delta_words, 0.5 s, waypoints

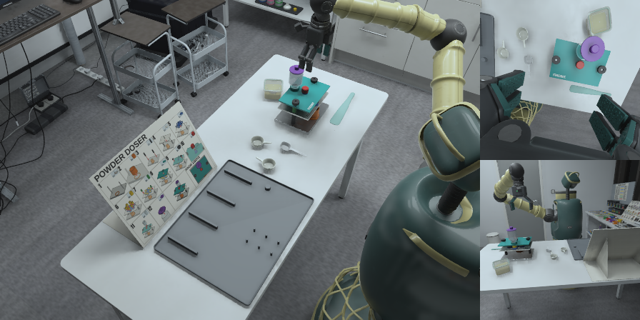R 261 860 1245, -1 100 0, 61 0 79, 112. Base. Camera 1185, -1 75 67, 100 1 0

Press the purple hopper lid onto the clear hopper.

done
